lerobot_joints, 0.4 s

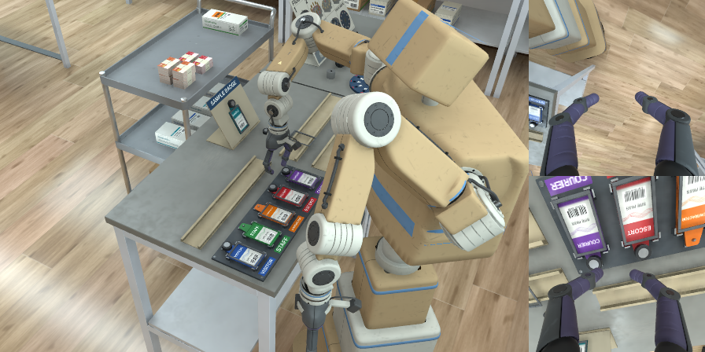R joints 88 65 -114 118 -66 -13 102, 284 -389 70, 0 0 -100, 79 62 0, 39, tips 0 -28 146, 0 27 146. L joints 139 -17 146 126 36 19 73, 324 331 226, 0 0 -100, 22 98 0, 53, tips 0 35 146, 0 -35 147. Torso joints 622. Base. Camera 493 925 1204, -9 -74 -66, -99 13 0
{"right_j1.pos": 88.2, "right_j2.pos": 64.7, "right_j3.pos": -114.5, "right_j4.pos": 117.7, "right_j5.pos": -66.4, "right_j6.pos": -12.8, "right_j7.pos": 102.4, "right_grip.pos": 31, "right_thumb_x.pos": 0.0, "right_thumb_y.pos": -28.4, "right_thumb_z.pos": 145.7, "right_index_x.pos": 0.0, "right_index_y.pos": 26.8, "right_index_z.pos": 146.1, "left_j1.pos": 138.6, "left_j2.pos": -17.2, "left_j3.pos": 145.9, "left_j4.pos": 125.9, "left_j5.pos": 36.1, "left_j6.pos": 19.0, "left_j7.pos": 73.0, "left_grip.pos": 42, "left_thumb_x.pos": 0.0, "left_thumb_y.pos": 35.3, "left_thumb_z.pos": 145.9, "left_index_x.pos": 0.0, "left_index_y.pos": -34.6, "left_index_z.pos": 146.7, "t1.pos": 621.6, "forward.pos": 0.0, "left.pos": 0.0, "turn_left.pos": 0.0}

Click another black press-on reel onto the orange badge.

{"right_j1.pos": 89.4, "right_j2.pos": 80.3, "right_j3.pos": -114.7, "right_j4.pos": 105.9, "right_j5.pos": -65.5, "right_j6.pos": -7.2, "right_j7.pos": 87.0, "right_grip.pos": 34, "right_thumb_x.pos": 0.0, "right_thumb_y.pos": -29.8, "right_thumb_z.pos": 146.3, "right_index_x.pos": 0.0, "right_index_y.pos": 29.1, "right_index_z.pos": 146.9, "left_j1.pos": 138.7, "left_j2.pos": -17.2, "left_j3.pos": 145.9, "left_j4.pos": 125.7, "left_j5.pos": 36.1, "left_j6.pos": 19.2, "left_j7.pos": 73.1, "left_grip.pos": 42, "left_thumb_x.pos": 0.0, "left_thumb_y.pos": 35.3, "left_thumb_z.pos": 146.0, "left_index_x.pos": 0.0, "left_index_y.pos": -35.3, "left_index_z.pos": 146.8, "t1.pos": 620.4, "forward.pos": -0.1, "left.pos": 0.1, "turn_left.pos": 0.0}
